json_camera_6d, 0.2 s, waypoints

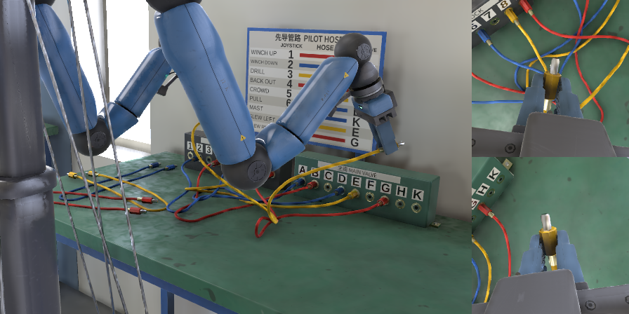R 328 -24 1138, 41 85 34, 19 28 -94, 17. L -62 -111 1431, 45 83 33, 11 31 -94, 17. Base. Camera 495, 2 -97 -25
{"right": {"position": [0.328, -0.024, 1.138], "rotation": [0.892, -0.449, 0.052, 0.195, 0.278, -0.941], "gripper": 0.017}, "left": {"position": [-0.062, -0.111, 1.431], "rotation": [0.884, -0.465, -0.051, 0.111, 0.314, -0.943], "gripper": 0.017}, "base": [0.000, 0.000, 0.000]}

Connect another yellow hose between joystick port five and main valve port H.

{"right": {"position": [0.341, 0.000, 1.180], "rotation": [0.864, -0.382, 0.328, 0.434, 0.234, -0.870], "gripper": 0.000}, "left": {"position": [-0.070, -0.092, 1.490], "rotation": [0.873, -0.419, 0.249, 0.378, 0.260, -0.889], "gripper": 0.000}, "base": [0.000, 0.000, 0.000]}
